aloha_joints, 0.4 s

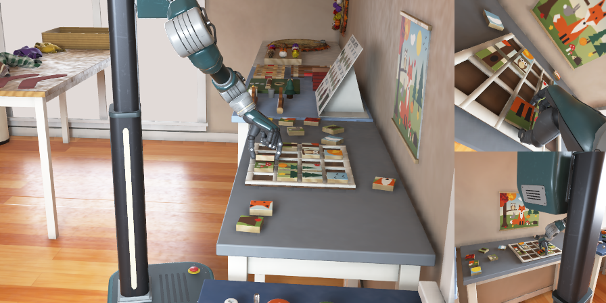R joints 2 68 -63 119 -11 -65 95, 304 -302 34, -5 -17 -98, 96 -28 -1, 35, tips 15 13 124, 15 81 126, 6 45 63, -10 42 56, -22 42 51. Torso joints 856. Base. Camera -55 -1941 589, 14 94 -31, 99 -15 0
[0.030, 1.194, -1.101, 2.077, -0.187, -1.141, 1.656, 0.36, 0.015, 0.013, 0.124, 0.015, 0.081, 0.126, 0.006, 0.045, 0.063, -0.010, 0.042, 0.056, -0.022, 0.042, 0.051, 0.856, 0.000, 0.000, 0.000]

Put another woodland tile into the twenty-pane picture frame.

[0.029, 1.194, -1.102, 2.078, -0.187, -1.141, 1.657, 0.39, 0.015, 0.011, 0.124, 0.015, 0.082, 0.126, 0.006, 0.044, 0.067, -0.010, 0.041, 0.059, -0.021, 0.040, 0.053, 0.856, 0.000, 0.000, 0.000]
